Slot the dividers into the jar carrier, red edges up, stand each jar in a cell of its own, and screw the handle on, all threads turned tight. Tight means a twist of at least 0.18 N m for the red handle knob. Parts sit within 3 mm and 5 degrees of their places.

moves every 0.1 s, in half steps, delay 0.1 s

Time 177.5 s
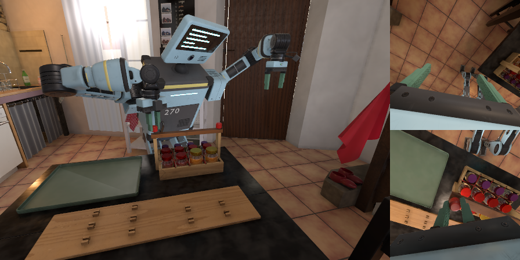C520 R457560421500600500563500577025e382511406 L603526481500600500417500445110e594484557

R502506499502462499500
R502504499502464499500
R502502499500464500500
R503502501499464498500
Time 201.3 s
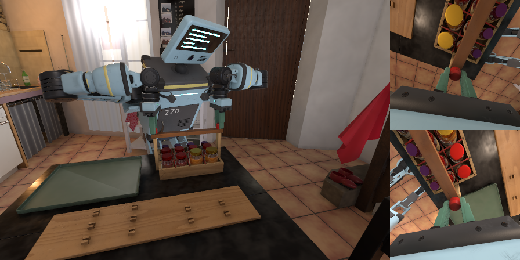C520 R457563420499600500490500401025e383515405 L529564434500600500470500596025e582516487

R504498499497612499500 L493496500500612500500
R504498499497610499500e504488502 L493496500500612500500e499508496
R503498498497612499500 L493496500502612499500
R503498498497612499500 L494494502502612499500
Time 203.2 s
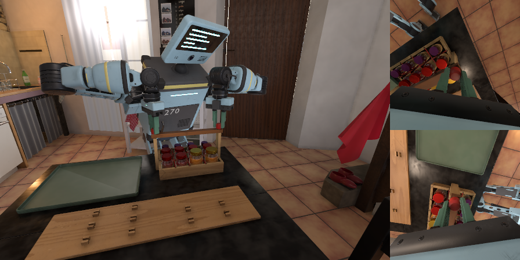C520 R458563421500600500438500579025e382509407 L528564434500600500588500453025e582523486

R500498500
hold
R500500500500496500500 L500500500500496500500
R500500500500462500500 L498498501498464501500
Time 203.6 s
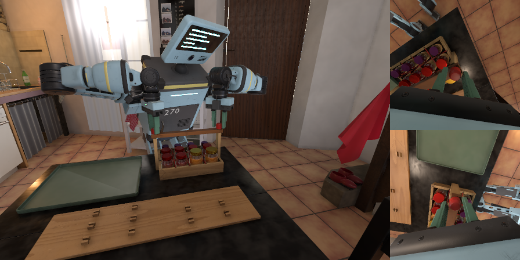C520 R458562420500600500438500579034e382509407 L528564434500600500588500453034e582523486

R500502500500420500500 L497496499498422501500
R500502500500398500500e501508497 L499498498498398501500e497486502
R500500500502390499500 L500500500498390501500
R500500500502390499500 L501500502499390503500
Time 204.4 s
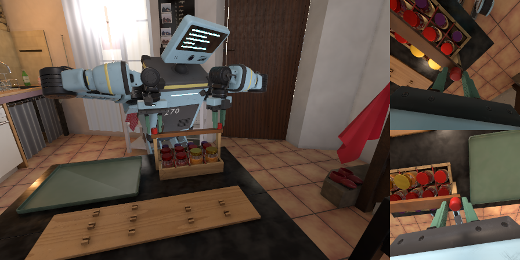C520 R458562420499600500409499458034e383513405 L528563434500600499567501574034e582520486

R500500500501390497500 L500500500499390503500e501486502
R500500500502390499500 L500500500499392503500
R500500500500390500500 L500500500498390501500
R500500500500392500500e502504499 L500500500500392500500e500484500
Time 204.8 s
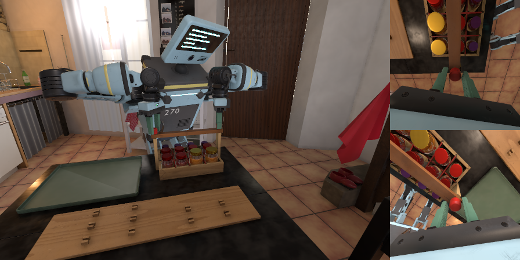C520 R458563420500600500470500405034e383514405 L528563434499600500490500600034e582517487

R500500500502390499500 L500500500501390502500
R500500500502390499500 L500500500499392503500
R500500500502392499500e502504499 L500500500498392501500e501488504
R500500500500390500500 L501500502498390501500
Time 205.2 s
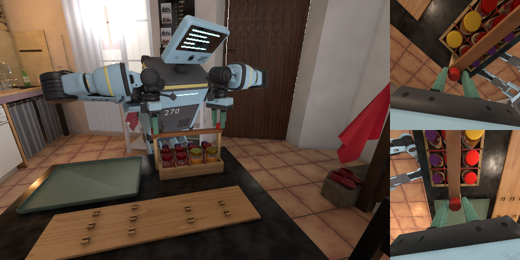C520 R458563420500600500550500413034e383516404 L528563434499600500420500561034e582515487

R500500500500392500500 L500500500498392501500e497482502
R500500500502390499500 L500500500499390503500
R500500500502390499500e500502500 L500500500499390503500
R500500500500392500500 L500500500498392501500
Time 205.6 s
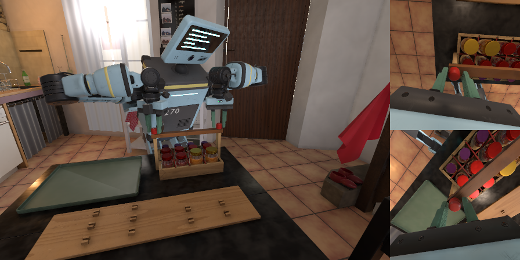C520 R458562420500600500598500479034e383518404 L528563434500600500402500482034e581512488

R501500502500392500500 L501500502500392500500
R500502500502390499500 L498502501501390502500e494480502
R500500500502392499500 L500500500498392501500
R500500500500390500500e503506498 L500500500498392501500
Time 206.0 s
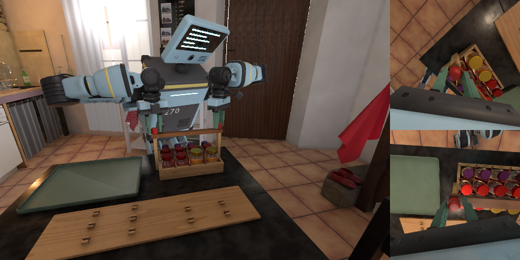C520 R458563420500600500582500557034e383519404 L528564434500600500447500415034e581508488

R500500500500392500500 L500500500498394501500
R500500500500428500500 L500500500500428500500
R500500500500472500466 L500500500500472500466
hold
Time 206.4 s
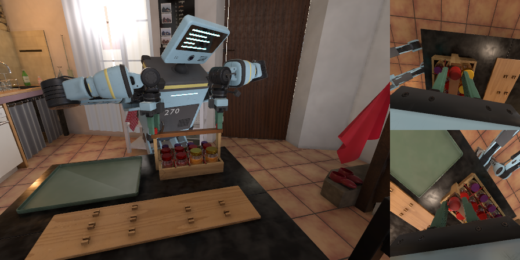C520 R458563420500600500524500597034e384521403 L528563434500600500515500401034e580505489

hold
hold
hold
hold
R500500500500546500500e497490502 L501500502500546500500e504504502
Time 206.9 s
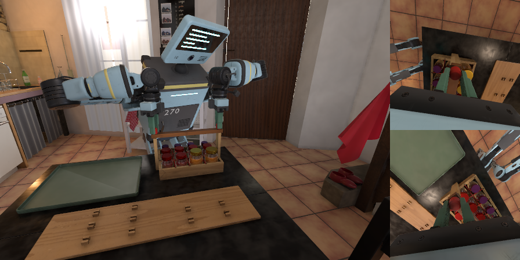C520 R458563420500600499521501598025e384521403 L528563434500600500517500402025e580505489

R500500500500594500500 L500500500500592500500
R501500502500608500500 L500500500502608499500
R501500502500608500500e499490503 L500498500502608499500e502516496
R501500502500610500500 L499498498502610499500
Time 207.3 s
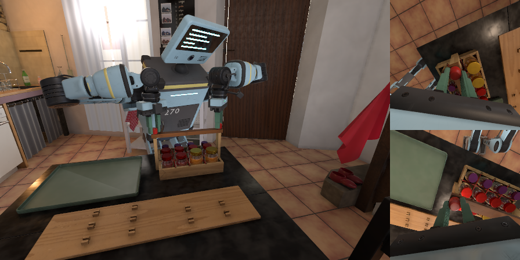C520 R458563420500600500576500565025e383520404 L528564434500600500454500411025e581508489

R501500502498610501500 L499498498500610500500e502516496
R501500502499610503500 L498498497500610500500
R502500503500610500500 L498498497500610500500e499512496
R502500503500610500500e499488503 L498498497502610499500
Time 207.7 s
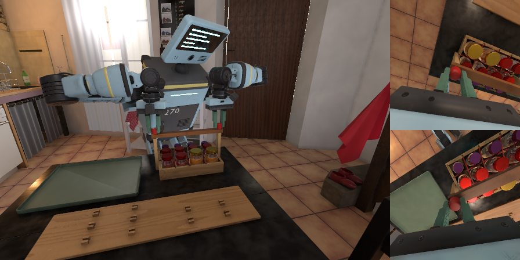C520 R457563420500600500599500487025e383518404 L528564434499600500404500474025e582512488

R502498503500610500500 L497498495499610498500
R504498502500608500500 L497498495499610498500
R504498502500610500500 L495498496499610498500e495508493
R504498502500610500500 L495496496500610500500
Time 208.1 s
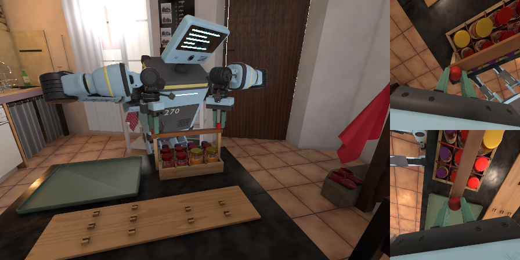C520 R457563420499600500558500418025e383517405 L528564434500600501415500553025e582515488

R504498502499610498500e502488503 L493496497500610500500
R504498499497610499500 L493496497498610501500
R504498499497608499500 L493496497498610501500e498508494
R504498499499608498500 L492496498500610500500
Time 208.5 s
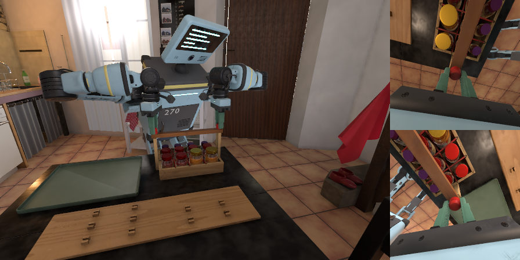C520 R457563421499600500479500402025e382515405 L529564434500600500482500598025e582517487

R504498499497610499500e498490501 L492496498500612500500
R503498498497610499500 L492496498500610500500
R503498498497610499500e499486503 L493496500500608500500e498506494
R503498498497610499500 L493496500502610499500
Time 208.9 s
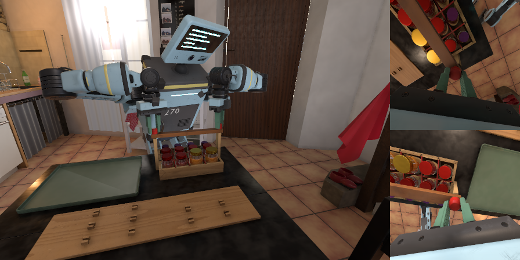C520 R457563421500600501414500449025e382513405 L529564434500600500560500580025e582520487

R503498498497610499500 L494496502502612499500
R503498498498610501500e501490502 L494496502502612499500e497504499
R502498496498610501500 L494496502502610499500
R501498497498612501500 L496496501502612499500
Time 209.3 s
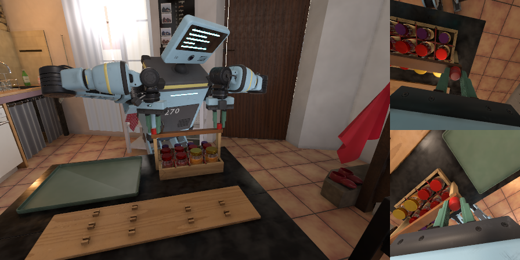C520 R457563421500600501405500530025e382511406 L528564434500600499600500509025e582522486

R501498497498602501500e505486504 L497496502502602499500
R501498497498564501500 L497496502502564499500
R501498497498522501500 L498496501502522499500
hold
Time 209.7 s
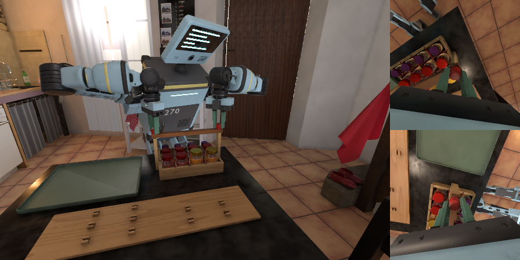C520 R458563421500600500438500578025e382509407 L528564434499600500588501452025e582524486

hold
L500500500500500500500
hold
R501498497500500500500
hold
R501498497500500500510 L500500500500500500510
R501498497500500500509 L500500500500500500509
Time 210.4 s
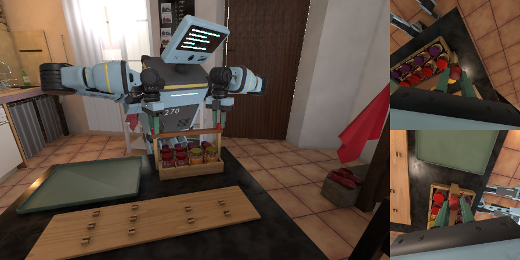C520 R458563421500600500438500579026e382509407 L528564434499600500587501451025e582524486

R500498500
hold
R500500500500496500500 L500500500500496500500
R500500500500464500500 L500498500500464500500
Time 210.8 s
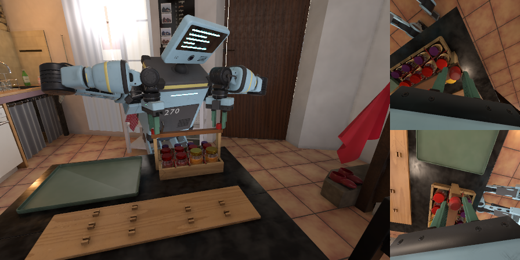C520 R458563420500600500438500579034e382509407 L528564434499600500588501452034e582524486

R500502500500424500500 L498498501498422501500
R500502500500400500500e501506497 L498498501498398501500e501490502
R500500500500396500500 L500500500498394501500
R500500500502396499500 L500500500498392501500
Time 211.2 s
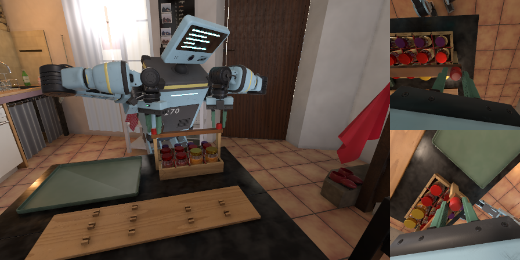C520 R458563420500600500405500532034e382511406 L528564434500600500600500508034e582523486

R500500500502396499500e499508498 L500500500499392503500e501490502
R500500500500396500500 L500500500499392503500
R500500500500396500500 L500500500499392503500
R500500500502396499500e499506498 L500500500500394500500e499490498
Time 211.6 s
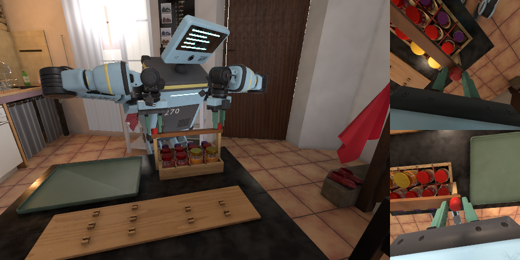C520 R458563420499600500410499455034e382512406 L528564434499600500562501578034e582521486

R500500500502396499500 L500500500500394500500
R500500500502396499500 L498500501498392501500
R500502500502396499500e502506499 L501500502499392503500e502488503
R500500500500396500500 L502500499499394503500
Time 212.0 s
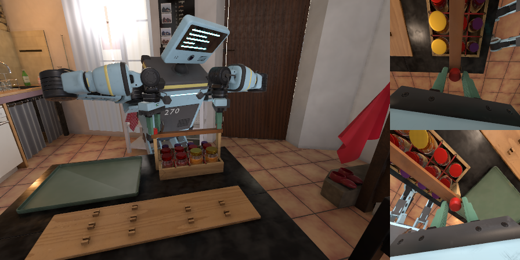C520 R458563420500600500468500405034e383514405 L528564434500600500486500599034e582520486

R500500500500396500500 L500500500498392501500
R500500500502398499500e500504500 L500500500498394501500e501486502
R500500500502396499500 L500500500499394503500
R500500500502396499500 L500500500499394503500
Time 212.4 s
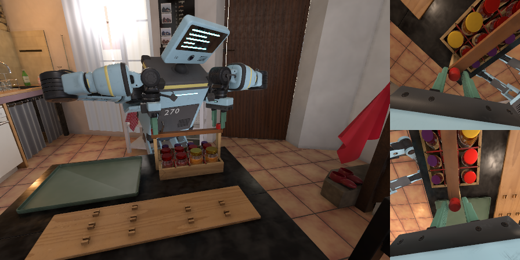C520 R458563420500600500545500411034e383515405 L528564434500600500419500558034e582517487

R501500502502396499500 L500500500498394501500e499488503
R500500500502396499500e502506499 L500500500500392500500
R498500501500398500500 L501500502501392502500
R500500500500396500500 L500500500499392503500
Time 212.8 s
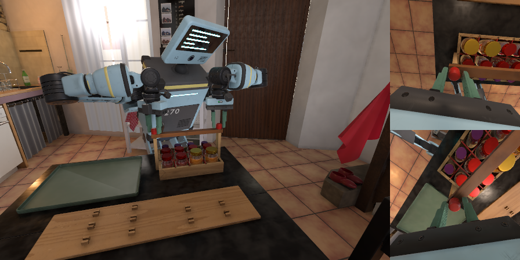C520 R458563420500600500595500468034e383517404 L528564434500600500402500481034e582514487

R500500500502396499500e502504499 L500500500498394501500e499482506
R500500500502398499500 L500500500498394501500
R500500500502398499500 L498500501498396501500
R500500500500430500500 L501502502500428500500
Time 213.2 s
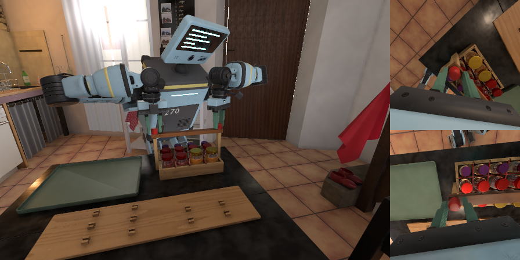C520 R458563421500600500590500545034e383519404 L528564434500600500446500416034e581511488

R502500499500472500466 L500500500500472500466
R500500500
hold
hold
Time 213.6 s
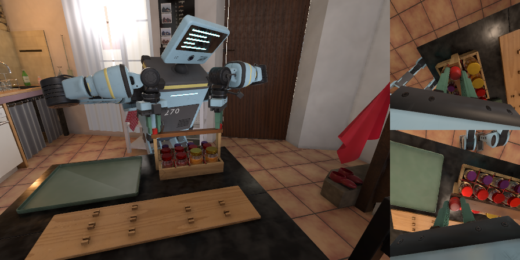C520 R457563420500600500578500563025e384520404 L528564434500600500466500406025e581510488

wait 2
R501500502500548500500e499490503 L499500498500542500500e499500498
R501500502498594501500 L499498498500586500500
R501500502498610501500 L499498498500602500500
R501500502498612501500e498490501 L499498498500604500500
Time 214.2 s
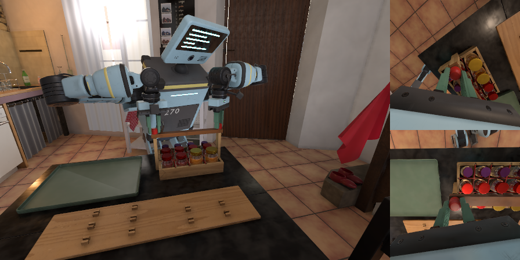C520 R457563420500600500594500534025e383519404 L528564434500600500439500421025e581511488

R501500502500612500500 L498498497502604499500
R501500502500612500500 L498498497502604499500e495508493
R504500502500612500500 L498498497499604498500
R504500502498612501500e500488500 L497498495499604498500
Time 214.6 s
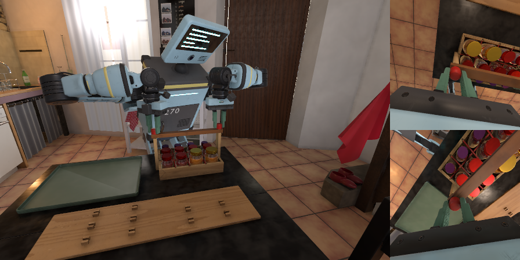C520 R457563420500600500588500453025e383517404 L528564434500600501401500486025e582514488

R504500502498612501500 L495498496500604500500
R503500501500612500500 L495498496500604500500e498506497
R503500501499612498500 L495498496500604500500
R504500499499612498500e499490503 L495498496500606500500
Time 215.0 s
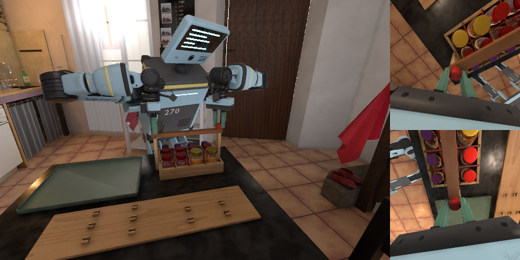C520 R457563420499600500525500403025e383516405 L528564434500600501419500559025e582517487

R504500499499612498500 L493496497500604500500
R504500499497614499500e499486503 L493496497500606500500
R504498499497612499500 L493496497500606500500
R503498498497610499500 L492496498500606500500e499504498
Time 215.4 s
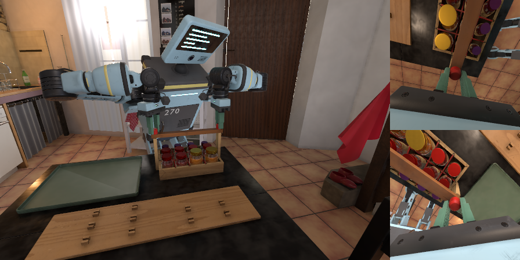C520 R457563421499600500445500417025e382514405 L529564434500600500484500599025e582519487

R503498498497590499500 L492496498500604500500
R503498498497570499500 L493496500501602502500
R503498498500560500500 L493496500501586502500
R502498499500558500500 L493496500500566500500e499502498
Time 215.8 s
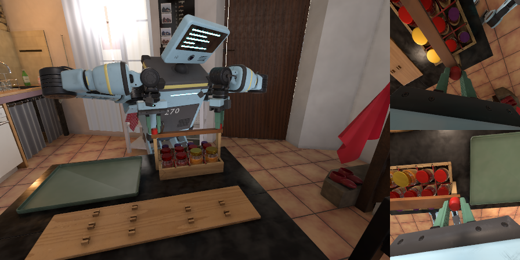C520 R457563421500600500405500469025e382512406 L529564434500600500557500582025e582521486

R502498499497558499500e499490503 L494496502500560500500
R502498499497554499500 L494496502502558499500
R503498501500536500500 L496496501502558499500
L496496501500556500500
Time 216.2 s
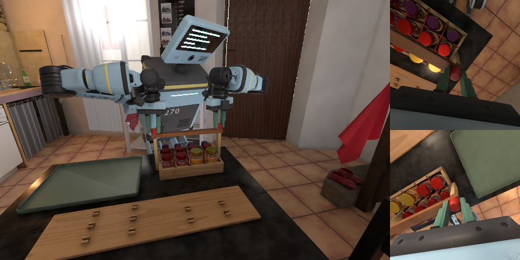C520 R457563420500600500400500508026e382511406 L528564434500600500587500549025e582522486

L496496498500536500500
L496496498
hold
hold
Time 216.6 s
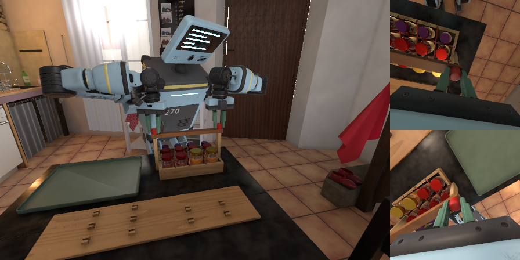C520 R457563420500600500401500514025e382511406 L528564434500600500597500526025e582523486

R503498501500516500500 L496496498498520501500
R503498501500532500500 L496496498498536501500
R502498499499538498500 L494496499500542500500e501496502
R502498499499536498500 L496498501500540500500
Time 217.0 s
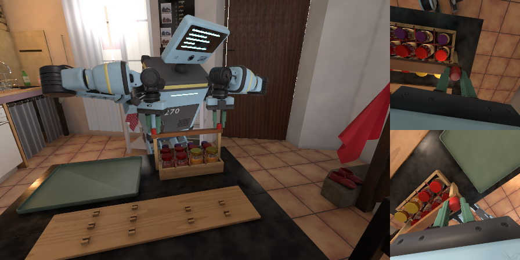C520 R457563420499600500404499527025e382511406 L528564434500600500599500510025e582523486

R503500501500524500500 L496498498500526500500
L496498498
hold
hold
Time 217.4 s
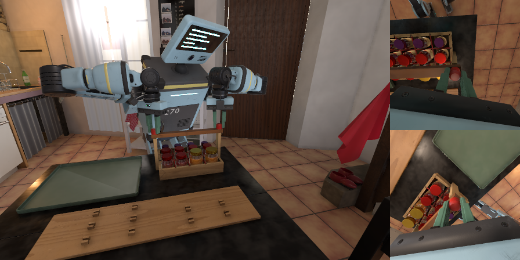C520 R457563420499600500408499539025e382511406 L528564434500600500600500496025e582523486

R503500501499520498500 L496498498498520501500
R503500501499534498500 L496498498498536501500
R502500499500526500500 L494498499500528500500
R502500499500512500500
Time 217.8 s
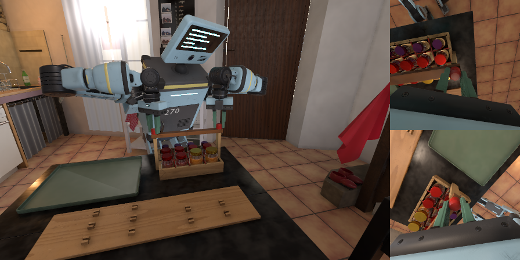C520 R457563421500600500414500551025e382511406 L528564434500600500598500482025e582523486

hold
hold
R502498499501504497515 L496498501499504503515
hold
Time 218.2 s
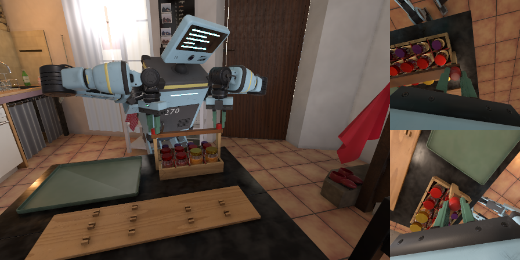C520 R457563421499600500415500553025e382511406 L528564434500600500598500480026e582523486

R502500499500502500500 L500498500500502500500
L500500500
R500488500 L500488500
R498462501e501494502 L500464500e498460504
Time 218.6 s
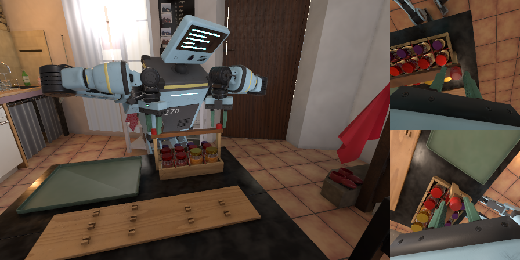C520 R458563420500600500416500554040e382511406 L528563434500600500598500479040e582523486

R484448499500488500500e488498508 L515450504500486500500e507440514
R458450492500464500500e462508519 L541450510500462500500e520454530
R435458487502444499530e440518532 L565458513500442500530e531476542
R423466483502434499500 L576466515500432500500e537480547
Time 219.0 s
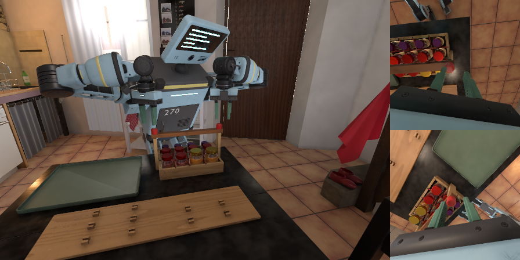C520 R451552419500600500407500538040e378511408 L534553435500600500600500498040e583514489

R425474484500436500500 L575474516500434500500e534484545
R438480487500444500500 L564478514500442500500e526472545
R458488492501462502500 L540488509500462500500e516472533
R481494496 L519494504500484500500e506482515
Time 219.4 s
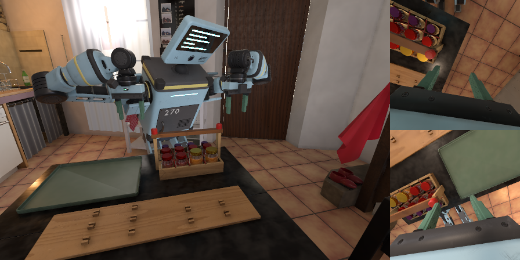C520 R437547416500600500400500495070e365517416 L549548439500600500590500543070e590510499

Re499506498
R502502499500500500500
hold
R500498500
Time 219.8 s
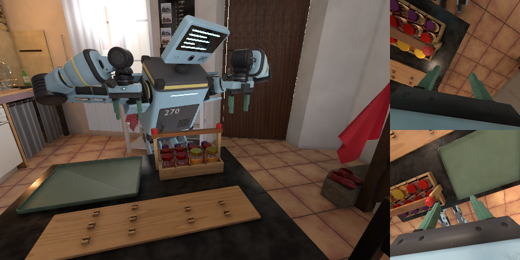C520 R436547415500600500400500491070e364519417 L550548439500600500589500546070e591508501

hold
hold
hold
hold
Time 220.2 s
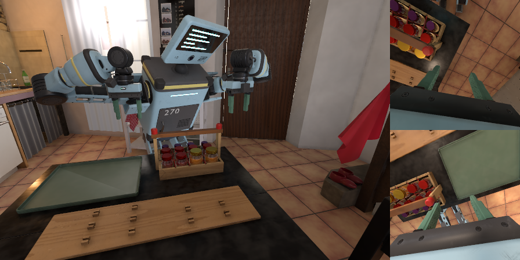C520 R436547416500600500400500491070e364519417 L550547439500600500589500546070e591507501

hold
hold
hold
hold
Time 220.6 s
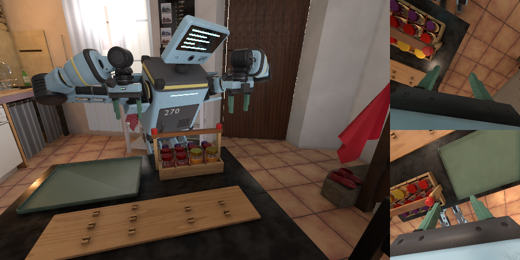C520 R436547416500600500400500491070e364519417 L550547439500600500589500546070e591507501

done
